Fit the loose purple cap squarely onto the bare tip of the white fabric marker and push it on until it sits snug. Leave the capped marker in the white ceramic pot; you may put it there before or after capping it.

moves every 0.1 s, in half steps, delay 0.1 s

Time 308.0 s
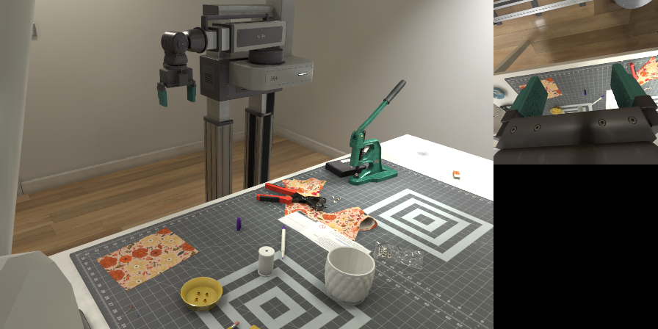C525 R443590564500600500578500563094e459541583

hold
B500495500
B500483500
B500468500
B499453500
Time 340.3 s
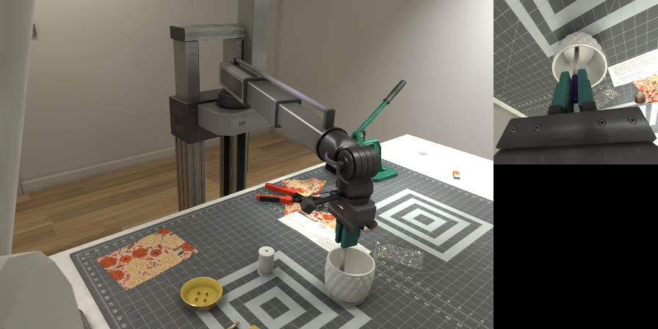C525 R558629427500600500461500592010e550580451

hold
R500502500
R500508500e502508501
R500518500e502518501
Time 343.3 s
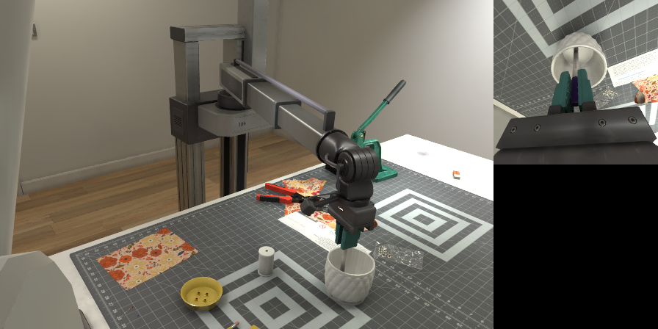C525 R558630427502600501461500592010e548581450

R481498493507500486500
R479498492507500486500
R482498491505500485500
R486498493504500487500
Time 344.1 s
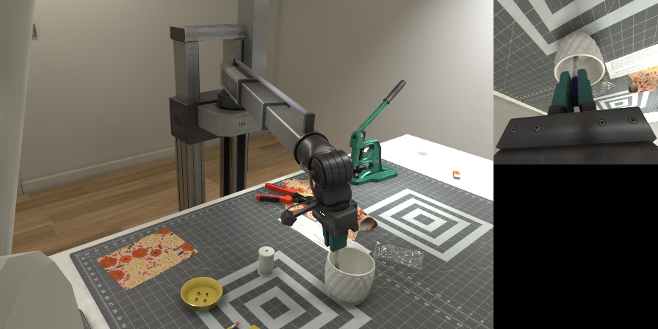C525 R552629425517598508461500592010e537581445

hold
R498508499e498508499
R500518500e498518499
R500522500e498522499
hold
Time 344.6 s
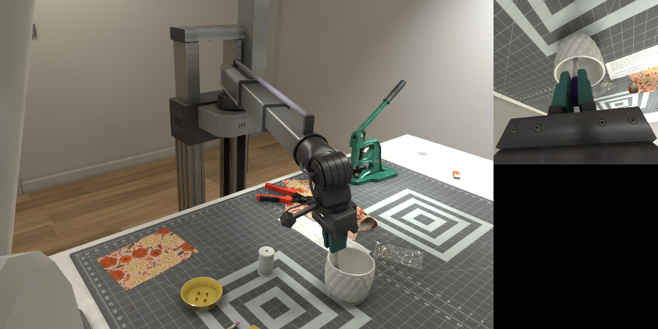C525 R552631425517598508461500592010e537584445

hold
hold
hold
hold
R500500500500500500540
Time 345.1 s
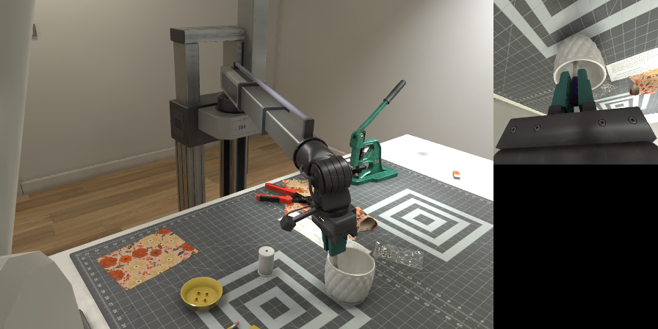C525 R552632425517598508461500592010e537584445

R500500500500500500540
R500500500500500500540
R500500500500500500540
R500500500500500500540
R500500500500500500540
R500500500500500500534
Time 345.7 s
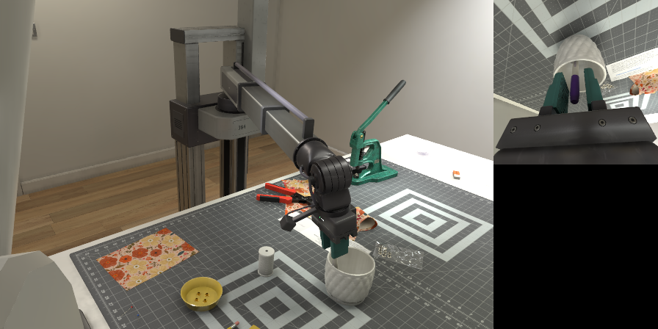C525 R552632425517598508461500592035e537584445

hold
hold
hold
hold
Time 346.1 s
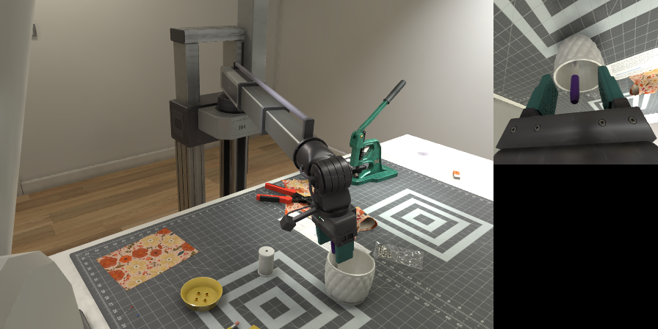C525 R552632425517598508461500592060e537584445

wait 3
R500496500
R500486500e498486499
R500468500e498470499
R500452500e498456499
R500442500e496452498
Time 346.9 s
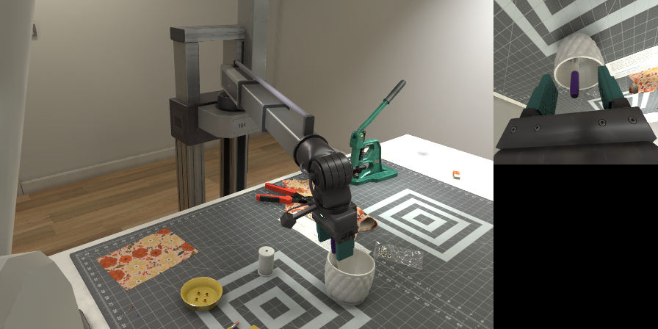C525 R552628425517598508461500592060e537579445

R500440500e496452498
R500438500e496454498
R500442500e498454499
R500442500e498454499
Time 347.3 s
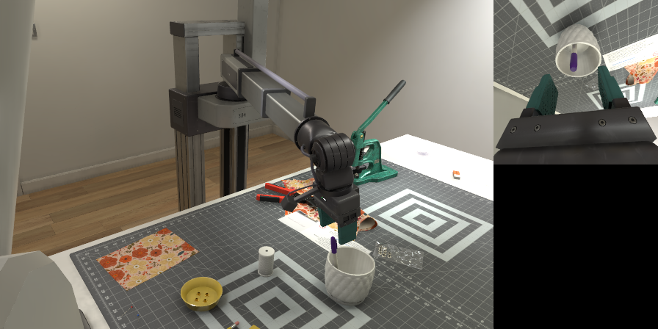C525 R552618425518598508461500592060e537569445

R500444500e500454500
R500450500e502454501
R500466500e502466501
hold
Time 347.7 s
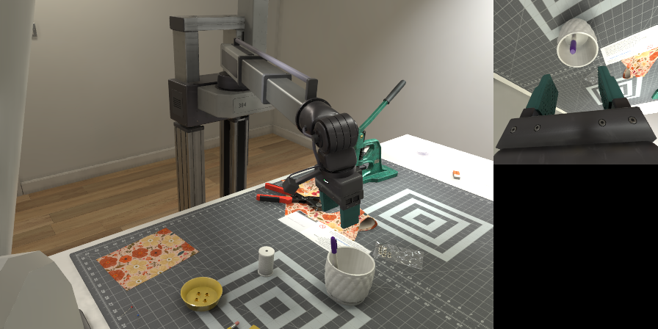C525 R552608425518598508461500592060e537559445

hold
hold
hold
hold
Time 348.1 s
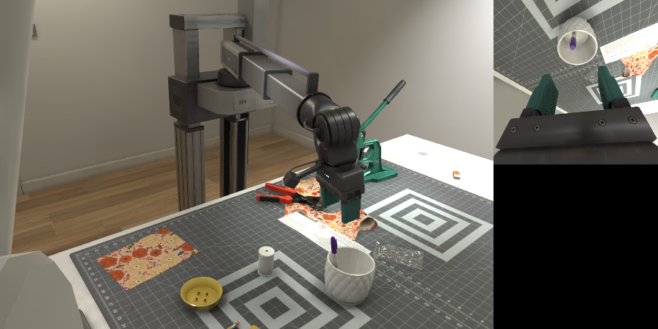C525 R552607425517598508461500592060e537559445

hold
hold
hold
hold
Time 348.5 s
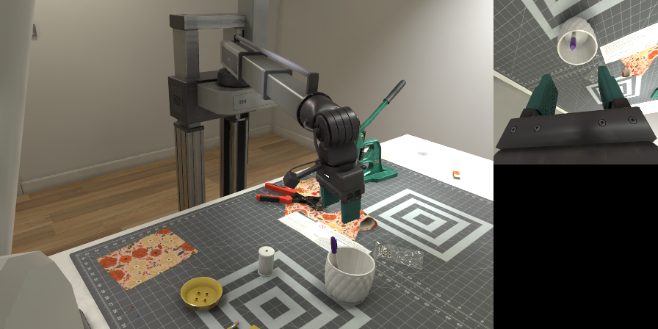C525 R552607425517598508461500592060e537559445

hold
hold
hold
hold
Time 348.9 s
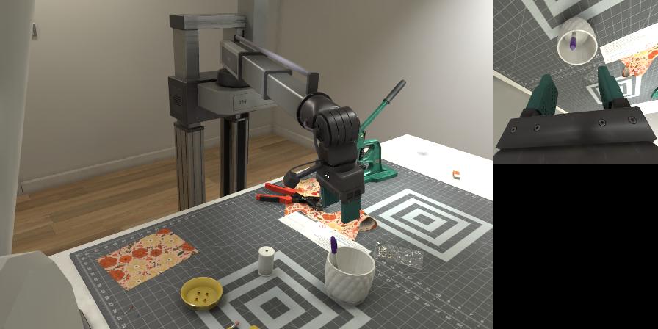C525 R552607425517598508461500592060e537559445

done
